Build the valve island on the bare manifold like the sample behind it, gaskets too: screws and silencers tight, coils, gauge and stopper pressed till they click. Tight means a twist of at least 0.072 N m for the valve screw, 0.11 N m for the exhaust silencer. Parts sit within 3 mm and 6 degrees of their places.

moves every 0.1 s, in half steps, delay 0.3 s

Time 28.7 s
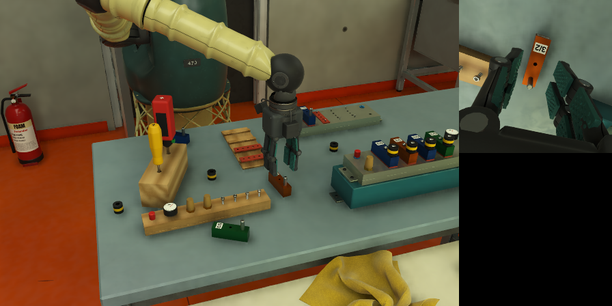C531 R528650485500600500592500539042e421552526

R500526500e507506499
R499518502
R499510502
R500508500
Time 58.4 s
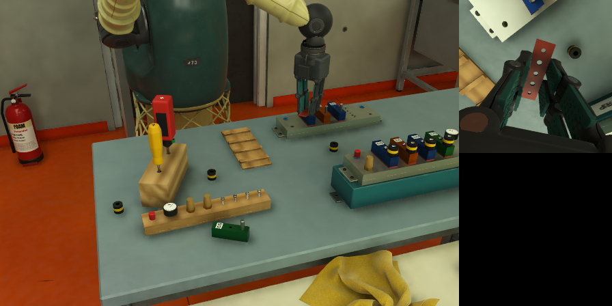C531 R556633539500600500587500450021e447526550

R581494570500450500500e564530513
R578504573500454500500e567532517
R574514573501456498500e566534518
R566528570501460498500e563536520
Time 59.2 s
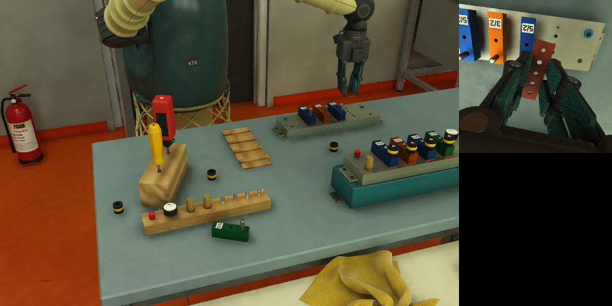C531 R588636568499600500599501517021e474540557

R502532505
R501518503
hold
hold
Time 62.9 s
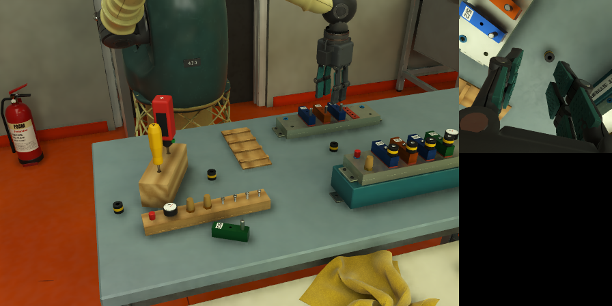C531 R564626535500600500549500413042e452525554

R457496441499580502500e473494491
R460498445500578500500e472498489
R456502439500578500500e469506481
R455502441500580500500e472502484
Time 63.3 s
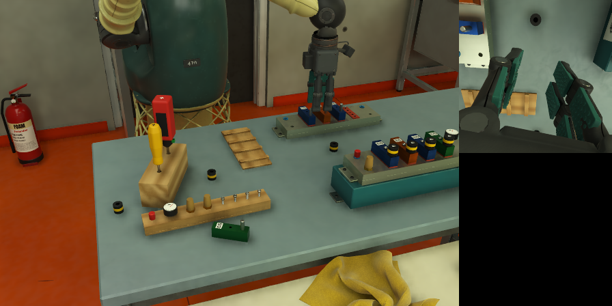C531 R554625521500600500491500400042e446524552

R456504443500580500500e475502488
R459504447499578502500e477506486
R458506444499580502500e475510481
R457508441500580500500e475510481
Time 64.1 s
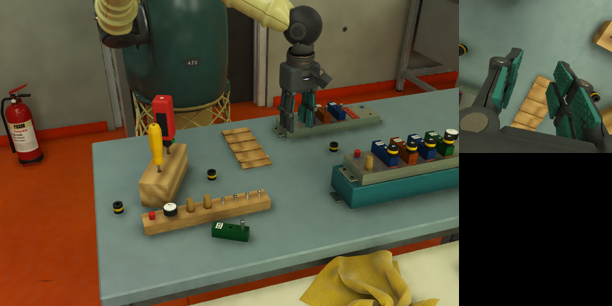C531 R535627496500600500404500472042e434526545

R457514441500578500500e481514483
R455518441500580500500e480518481
R456516439499580502500e482518482
R452520437499578502500e483520482
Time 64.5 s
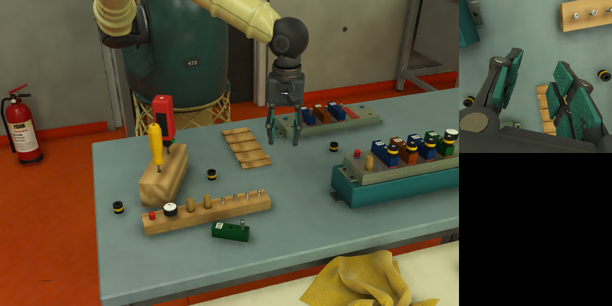C531 R526630483500600501405500530042e429530541

R453522435500578500500e481526479
R452524433500580500500e484526481
R447526429499580502500e480532475
R445530428499578502500e482534475
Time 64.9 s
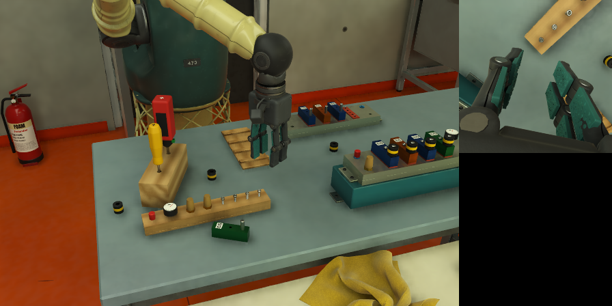C531 R516634469500600501438500579042e425535536

R441532422497578501500e491532479
R444528425498570499500e501528483
R451522435498558499500
R462516450499538502500
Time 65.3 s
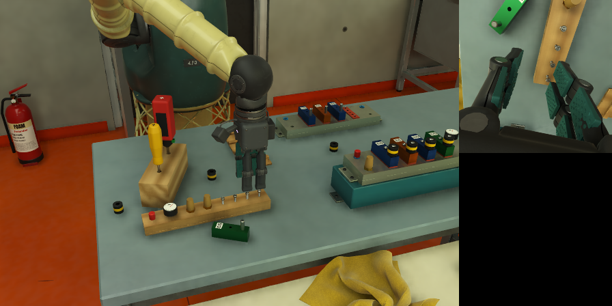C531 R504641453500600501493499600042e422542531

R474510463499516502500
R484504476
hold
hold
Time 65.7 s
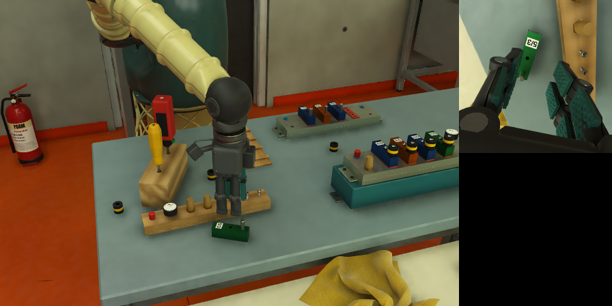C531 R496644442500600501523499597042e422547528

hold
hold
hold
R504512500500502500500
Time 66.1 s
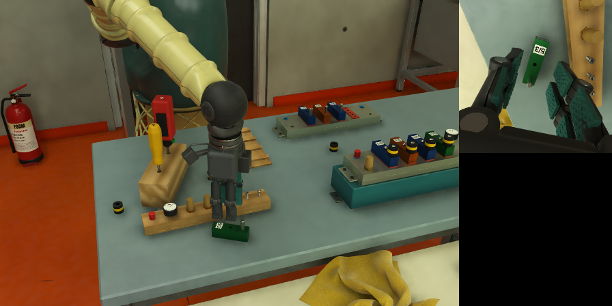C531 R495644440500600500522500597042e422548528

R509528499500504500500
R509546499
R504552500
R499550502
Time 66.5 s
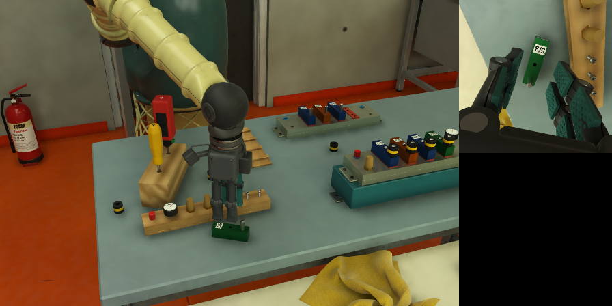C531 R496647440500600500524500597042e423550527

R499540502
R500528500
R500520500
R500510500
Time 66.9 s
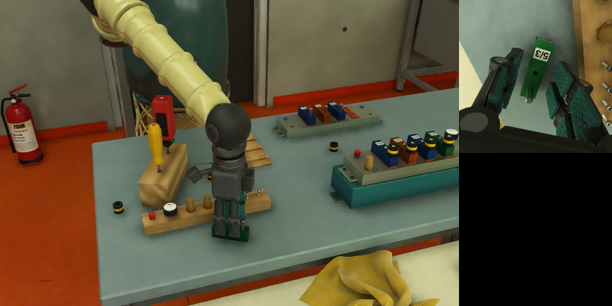C531 R496658440500600500524500597042e424554525

R499506502
hold
R500500500500500500460
R501498498500500500460
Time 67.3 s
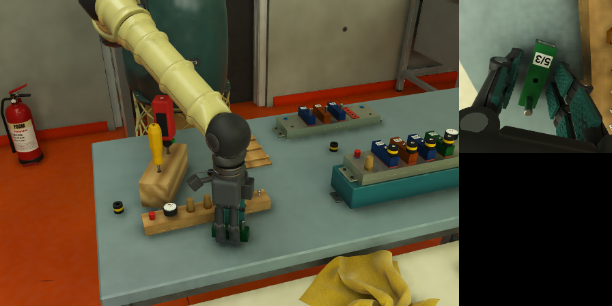C531 R496661440500600500524500597042e425556525

R502500501500500500460
hold
hold
R500500500
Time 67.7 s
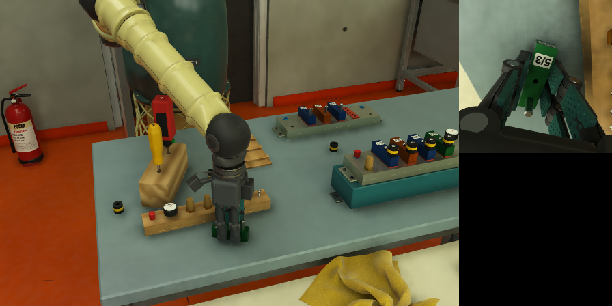C531 R496661440500600500524500597021e425556525

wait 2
R500480500
R501460503
R511434515500496500500
R523424533500486500500
R542432556500462500500
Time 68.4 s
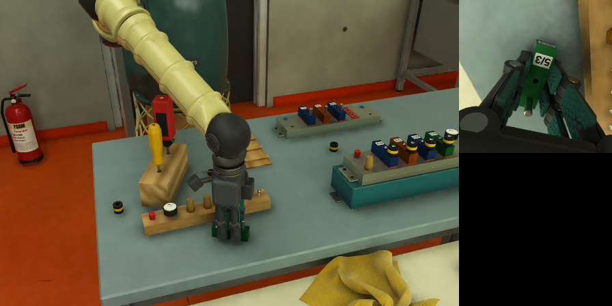C531 R496659440500600500524500597022e424554525

R555452577500440500500
R561466583500426500500e501464520
R560472581500422500500e503474514
R557478577502422501500e501486509
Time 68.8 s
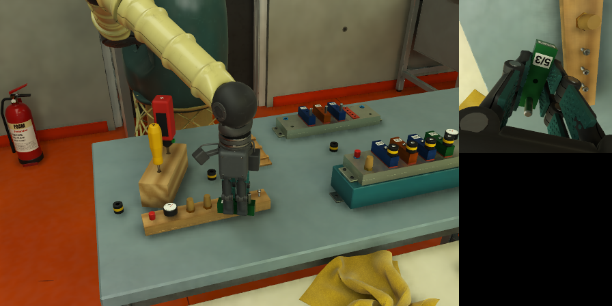C531 R503645449500600500504500600022e423544530

R554482574503420499500e500492504
R549484570503420499500
R548484567500422500500
R547486565500422500500
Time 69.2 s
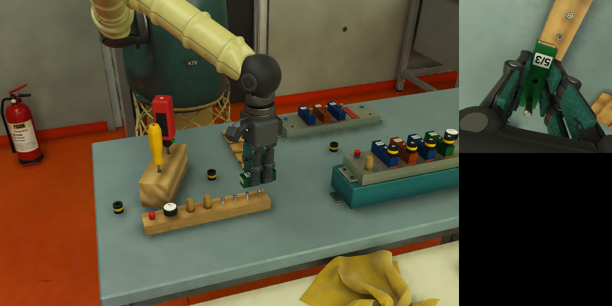C531 R515639466499600499449500586022e423540533

R547488565500420500500
R545490564503422499500
R544488561503422499500
R544490561500422500500
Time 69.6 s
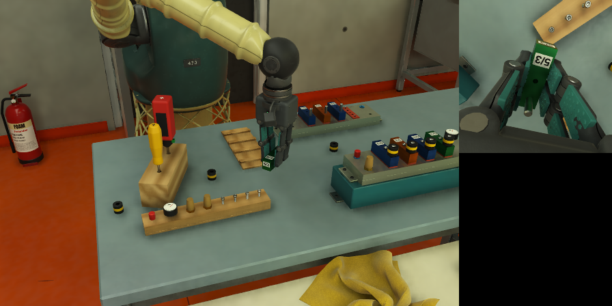C531 R526636481500600499409500542022e424540533

R545492559500422500500
R545492559500422500500
R543492559501420498500
R542490561501420498500
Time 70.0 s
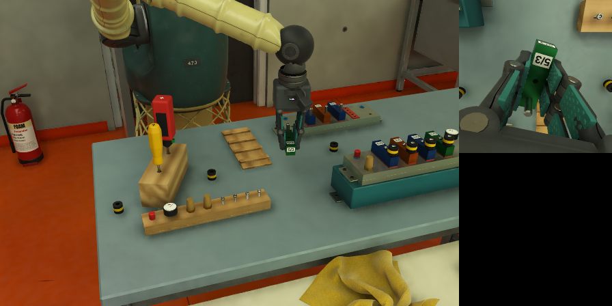C531 R535634494500600499401500485022e426542532

R542492561502420501500
R545494559500420500500
R543494559500422500500
R542494561500422500500
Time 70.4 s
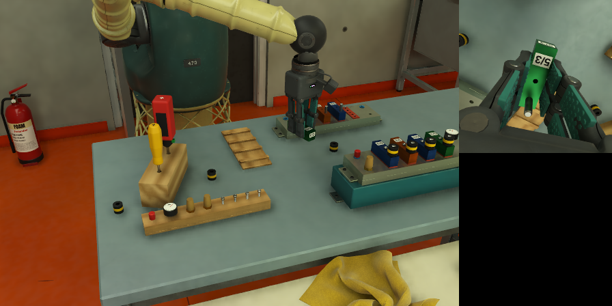C531 R544632507500600500427500432022e430546531

R543494559500420500500
R545494559500422500500e533516503
R544496561500422500500e537516504
R543496563502422501500e537518504
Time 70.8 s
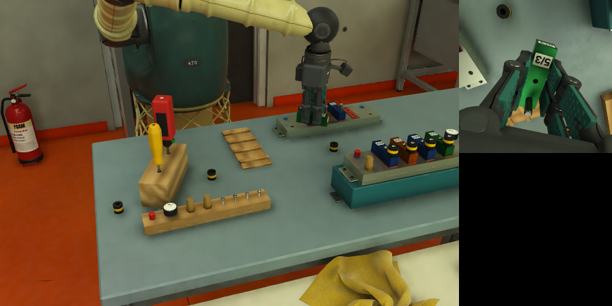C531 R553631520500600499478499402022e436550530

R544496561502420501500
R547498565501420498500
R548500567501420498500
R550500568500422500500
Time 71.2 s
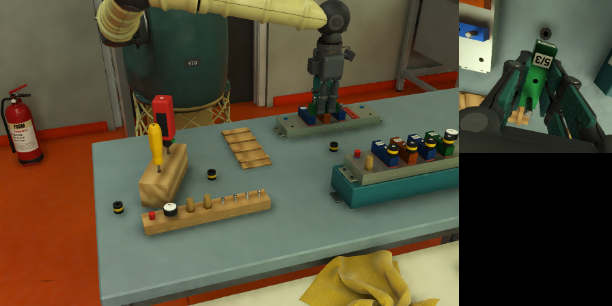C531 R563630533500600500536500407022e445554531

R552504569500422500500
R554508574500420500500
R555512577500422500500
R556522579500422500500
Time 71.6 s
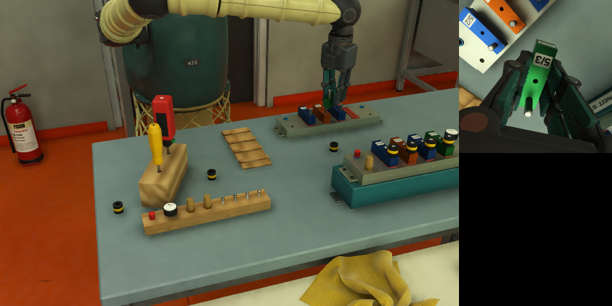C531 R573630547500600500582500443022e456559534

R556530579501426498500
R545544564501438498500
R533548546499452497500
R518544525501474498500
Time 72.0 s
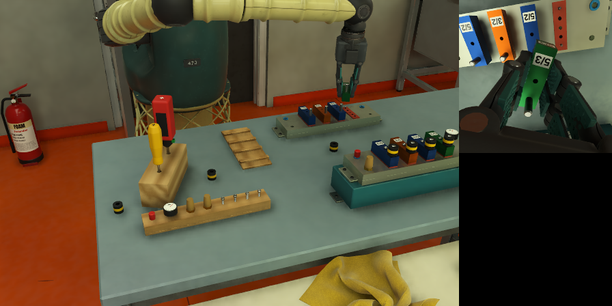C531 R585634564499600500600501498022e470567539

R506532511500490500500
R499516502
hold
hold
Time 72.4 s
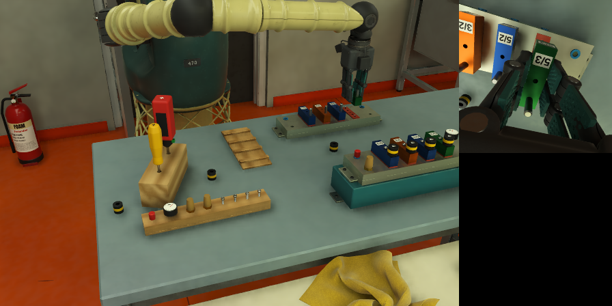C531 R592644572500600500596500527022e476573540

hold
R500510500
R500520500
R501526503
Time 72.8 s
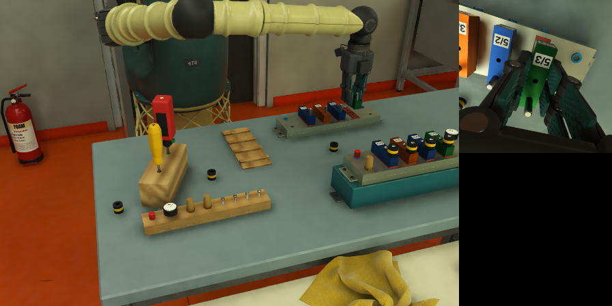C531 R591645572500600500596500528022e476574540

R501526503
R499520502
R498514499
R500508500
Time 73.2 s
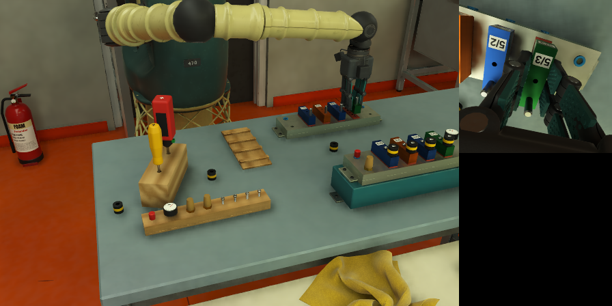C531 R592650573500600500596500528022e476576540

R500504500
hold
hold
R500502500500502500510
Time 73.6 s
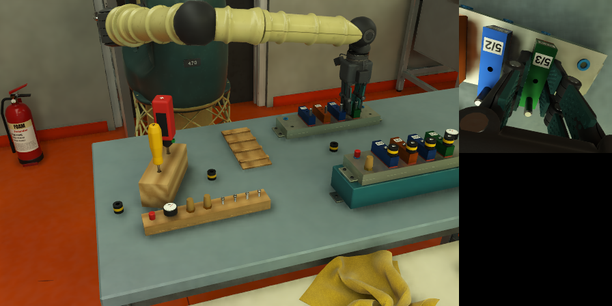C531 R591653572500600500596500528022e477577540

R499502502500502500509
R499502502500500500500
R500500500
R500488500
R500470500
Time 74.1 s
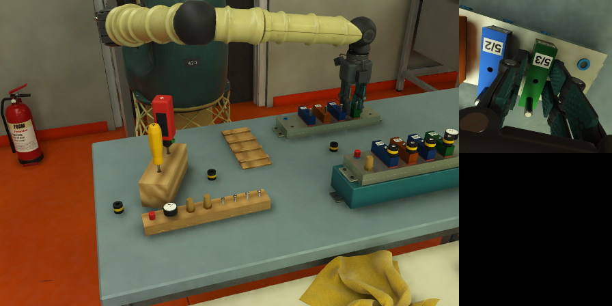C531 R591653573500600500596500527031e476577540

R499444497
R494418493
R480420475500518500500
R460446445500548500500e450454484
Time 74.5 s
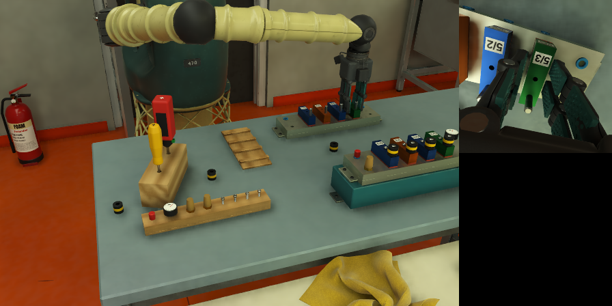C531 R591649572500600500596500527031e476574540

R449474425500570500493
R447490424502578501500
R452500433502580501500
R455504436500580500500
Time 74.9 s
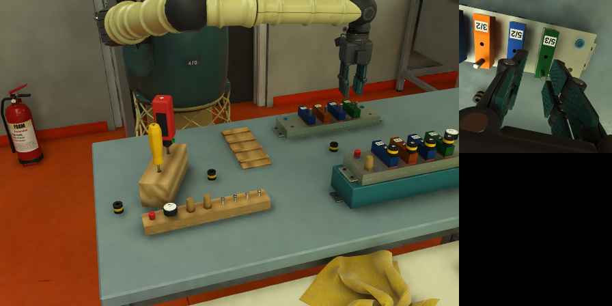C531 R586635564500600499600500504031e466565537

R457504441500578500500
R458504444499580502500
R460506445499580502500
R464506446500580500500
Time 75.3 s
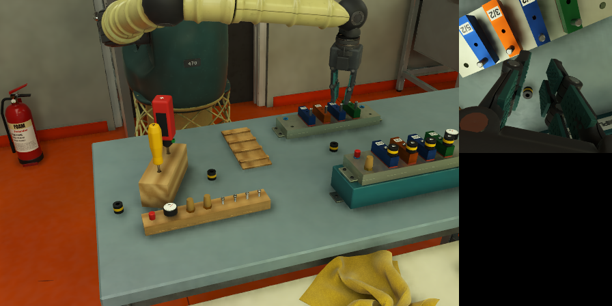C531 R575635550501600500585500448024e455561533

R464504446500580500500
R463506448500580500500
R464506451500580500500
R464506451500580500500e473472502
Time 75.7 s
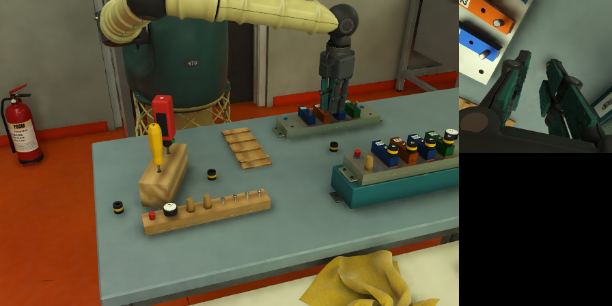C531 R567636538500600500541500409024e447556531

R464506451500578500500
R464506451500578500500
R466506451499580502500
R466504451500580500500
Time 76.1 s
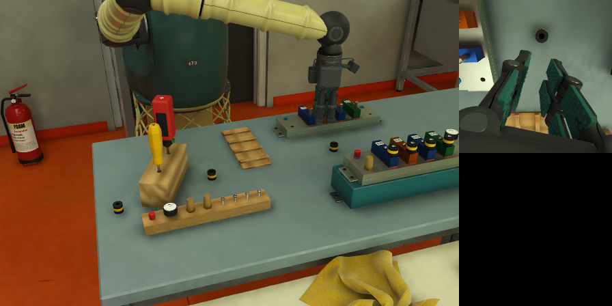C531 R559638527500600500482500402024e441551531

R466504451500580500500
R464506451500580500500
R464508451500580500500
R464506451499580502500
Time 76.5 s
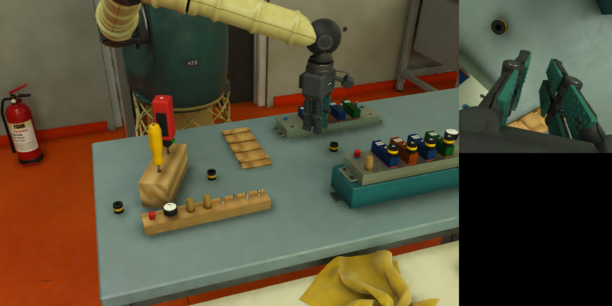C531 R552639516500600500430500429024e436547532

R463504448499580502500
R463504448500580500500e491478511
R462506445500580500500
R462504445500578500500
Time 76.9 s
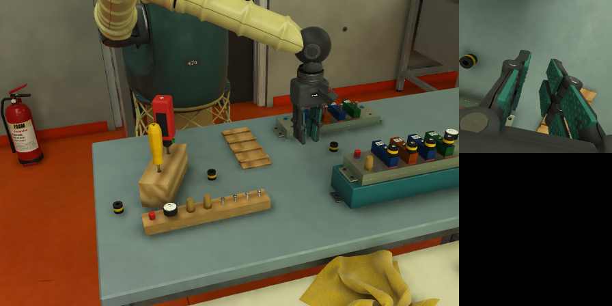C531 R544641505500600500402500481024e433543533

R460506445500578500500
R458506439499580502500
R455506436499580502500
R454506433500578500500
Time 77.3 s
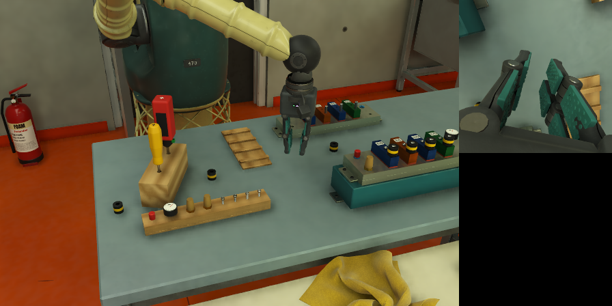C531 R536642493500600501408500539024e431540535

R451506435500572500500
R454506438499562502500
R465506449497544501500
R474504463498524499500
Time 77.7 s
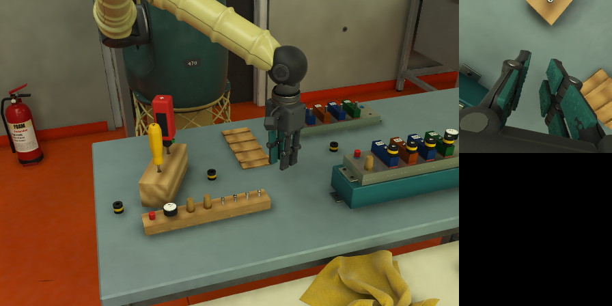C531 R526643479500600501446500584024e429539535

R483502478500510500500
hold
R501500498
hold
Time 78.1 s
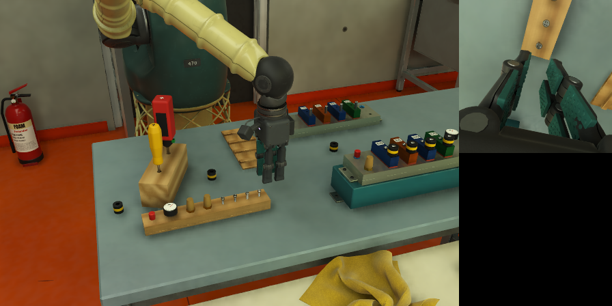C531 R519644469501600500471500596024e428540534

hold
R498512504500498500500
R498524506500496500500
R498530504
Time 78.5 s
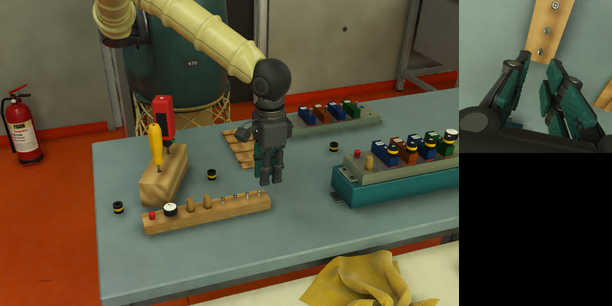C531 R518645469500600500472500596024e428540533

R498528499
R499524502
R501518503
R502510501
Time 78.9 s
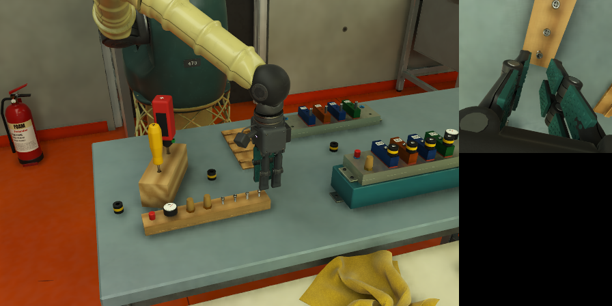C531 R518649469500600500470500595024e428543532

R500504500
R500502500
R500500500500498500476
hold
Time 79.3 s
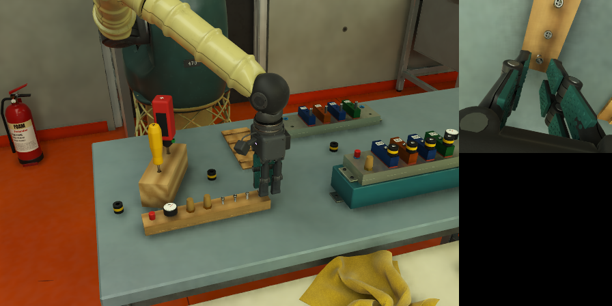C531 R518653469500600501470500595024e428544532

hold
R499500502
hold
hold
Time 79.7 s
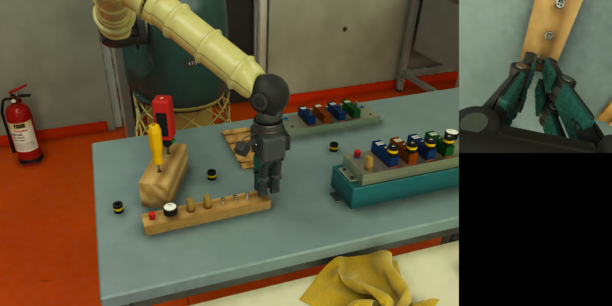C531 R518653469500600501469499595008e428544531

hold
R500482500e505486509
R502458501e500474515
R503428503e492466519
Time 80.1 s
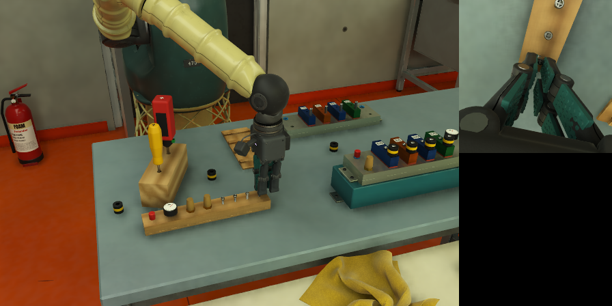C531 R518653469500600501469500595008e428544531

R504414510499496502500e487462521
R515420538500472500500e483460521
R525438571500444500500e481464520
R530460584500428500500
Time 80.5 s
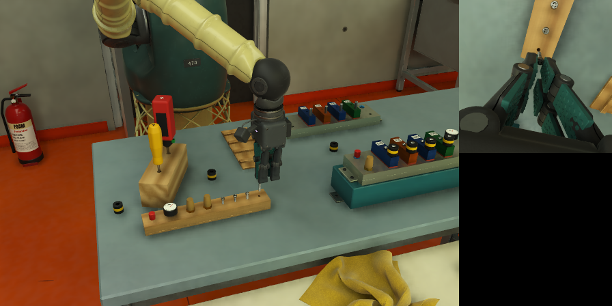C531 R518640470500600500468500595008e427537535

R532474585500422500500
R530486579502422501500
R528490579502422501500
R526492573502422501500
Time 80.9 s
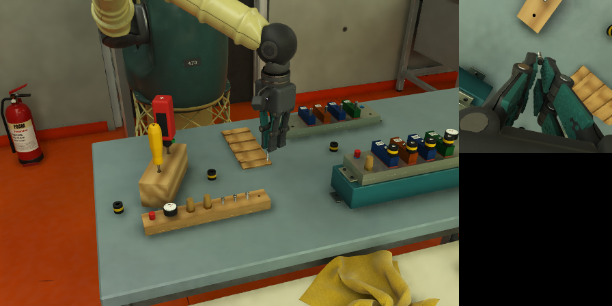C531 R524630486500600499428501569008e423531539

R527492572500422500500
R526494569501422498500
R526496569502422501500
R524498568502422501500
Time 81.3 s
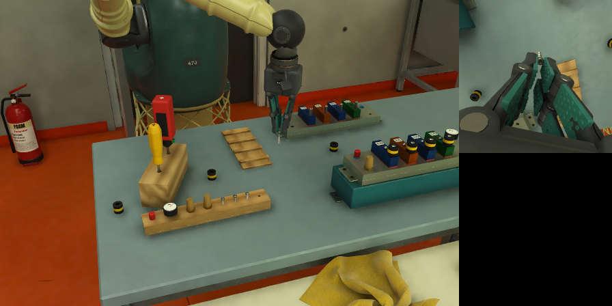C531 R530628502500600499402500517008e421532538

R527498567500422500500
R527498567500422500500
R526498569502422501500
R526498569503422499500
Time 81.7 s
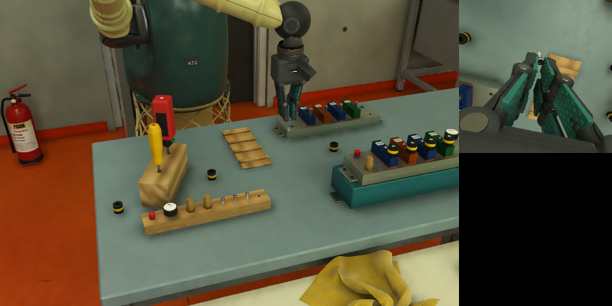C531 R535627517500600499408500460008e421534536

R525502571503422499500
R526502573500422500500
R529504577500422500500
R531508582500422500500
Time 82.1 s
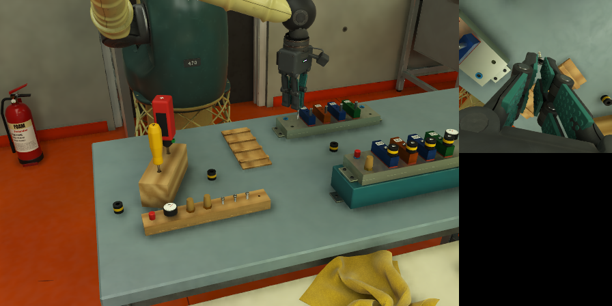C531 R541627532500600500446500416008e424539534

R530512584502426501500
R529516577500436500500
R524520568501448498500
R519518549501468498500
